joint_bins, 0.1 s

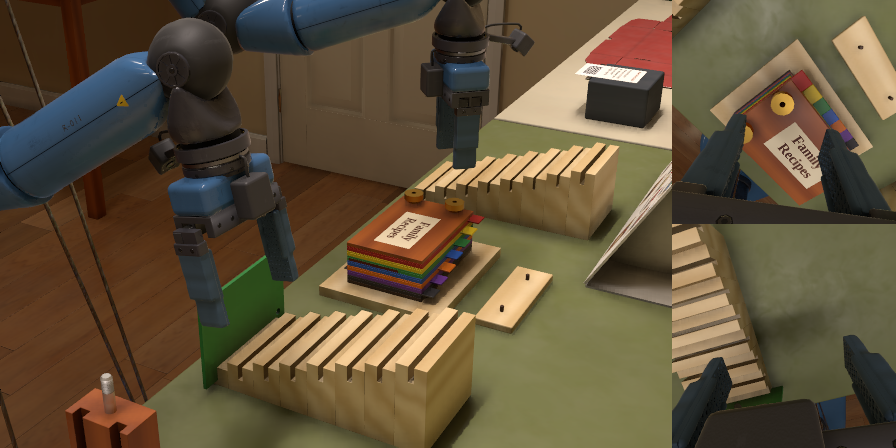R joints 3 -1 124 -5 -110 18, 449 -252 994, 22 -10 -97, -39 -92 0, 94. L joints -5 30 80 0 -110 -151, 602 169 984, 0 0 -100, 41 -91 0, 60. Torso joints 768. Base. Camera 711 -1056 1476, -19 88 -44, 98 21 -1

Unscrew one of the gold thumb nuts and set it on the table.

128 128 128 128 128 128 255 128 127 124 128 133 121 163 128 128 128 128
